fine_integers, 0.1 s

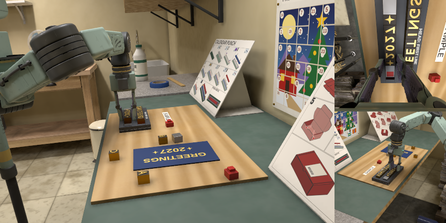R 557 95 907, 0 1 -100, 100 -1 0, 31. Camera 584 -831 1177, 12 95 -28, 99 -14 -7
55675,9468,90662,-22284,-22081,-123,3116

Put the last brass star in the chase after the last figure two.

55673,9468,90862,-22280,-22089,-98,3992
